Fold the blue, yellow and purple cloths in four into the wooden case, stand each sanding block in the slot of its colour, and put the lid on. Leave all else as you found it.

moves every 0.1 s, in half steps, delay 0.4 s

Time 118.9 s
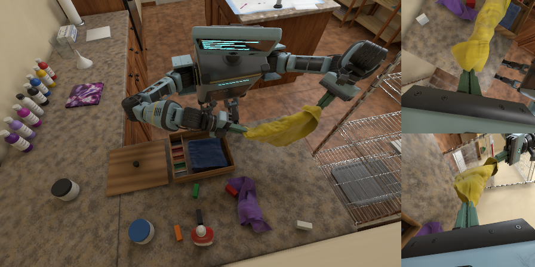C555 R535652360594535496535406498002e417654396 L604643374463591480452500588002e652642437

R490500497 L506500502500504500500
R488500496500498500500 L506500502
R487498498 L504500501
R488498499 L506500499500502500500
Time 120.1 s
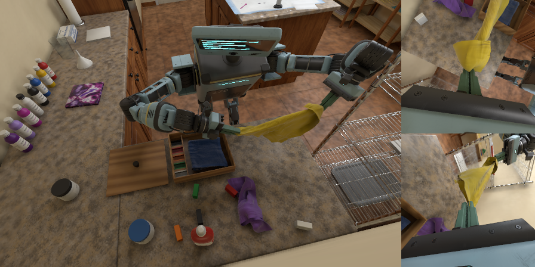C555 R529651359594534498534406499002e414657398 L607643374462591481456500590002e653642438

hold
hold
hold
hold
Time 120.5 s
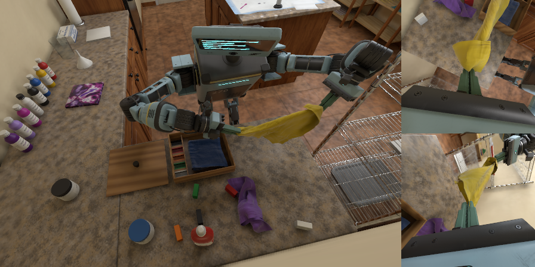C555 R529651359594534498534406499002e414656398 L607643374462591481456500590002e653642438

hold
hold
hold
hold
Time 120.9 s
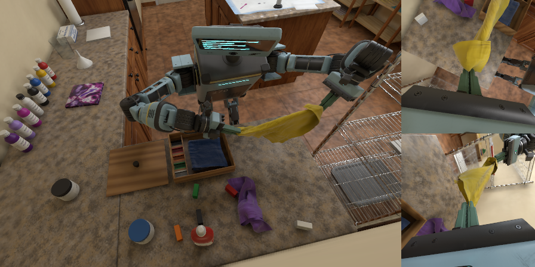C555 R529651359594534498534406499002e414656398 L607643374462591481456500590002e653642438

hold
hold
R504490501499500502500 L500504500499502502500
R509480502500500503500 L500512500
